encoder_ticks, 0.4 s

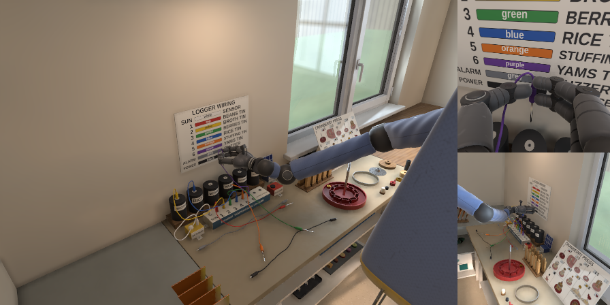R joints 57 26 -94 85 39 -35 147, 1021 26 270, 96 27 -6, 27 -96 1, 2, tips 0 -15 159, 15 7 162, -15 12 161. Torso joints 908. Base. Camera -91 650 937, 76 -45 -46, -52 -85 -3
2696,2348,980,3017,2495,1644,3724,2,0,-15,159,15,7,162,-15,12,161,908,0,0,2048

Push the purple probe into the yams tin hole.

2667,2343,964,2992,2535,1675,3730,0,0,4,146,15,-9,150,-15,-5,151,909,0,0,2048
